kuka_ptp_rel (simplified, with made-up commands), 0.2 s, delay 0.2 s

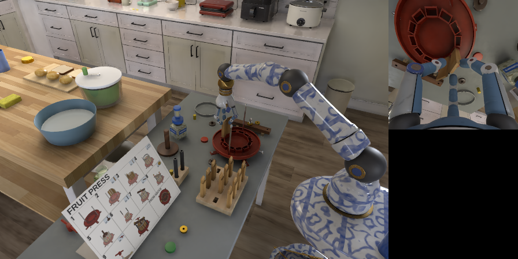R joints 23 56 2 54 -2 74 -22, 617 -231 930, -5 1 -100, 100 1 -5, 32, tips 0 -24 146, 19 11 145, -23 13 146. Torso joints 534. Base. Camera 234 786 1703, 38 -70 -61, -88 -47 -1

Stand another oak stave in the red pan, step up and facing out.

PTP_REL {A1 -0.01, A2 0.05, A3 0.00, A4 -0.08, A5 0.00, A6 0.03, A7 0.00}
GRIP(33.0)
SET_index({index_x -5.2, index_y -2.1, index_z -0.3})
